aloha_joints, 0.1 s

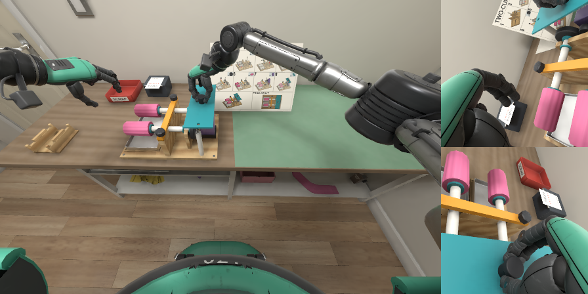R joints 90 18 -78 74 85 -59 -6, 580 67 194, 2 3 -100, 50 87 3, 14, tips 15 31 124, 24 60 126, 6 59 126, -10 42 56, -22 42 51. L joints 118 90 -107 112 96 -40 -29, 523 350 241, 41 7 -91, -68 69 -25, 63, tips 15 -8 124, 23 -85 125, 6 -86 125, -10 -41 66, -22 -39 59. Torso joints 266. Base. Head 0 46. Camera 124 1 493, 62 0 -78, 0 -100 0
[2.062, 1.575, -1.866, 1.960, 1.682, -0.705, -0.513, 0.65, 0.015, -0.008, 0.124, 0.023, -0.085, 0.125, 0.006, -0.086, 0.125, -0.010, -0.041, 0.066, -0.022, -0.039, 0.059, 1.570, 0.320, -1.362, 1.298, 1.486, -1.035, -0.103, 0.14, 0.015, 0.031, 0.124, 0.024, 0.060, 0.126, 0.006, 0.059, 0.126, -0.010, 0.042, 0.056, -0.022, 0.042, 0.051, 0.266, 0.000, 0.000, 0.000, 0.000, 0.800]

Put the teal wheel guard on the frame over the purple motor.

[2.063, 1.577, -1.865, 1.962, 1.682, -0.706, -0.512, 0.65, 0.015, -0.007, 0.124, 0.023, -0.085, 0.125, 0.006, -0.086, 0.125, -0.010, -0.041, 0.065, -0.022, -0.039, 0.059, 1.560, 0.306, -1.367, 1.288, 1.472, -1.020, -0.098, 0.00, 0.018, 0.052, 0.116, 0.021, 0.047, 0.121, 0.006, 0.048, 0.120, -0.010, 0.042, 0.056, -0.022, 0.042, 0.051, 0.266, 0.000, 0.000, 0.000, 0.000, 0.799]
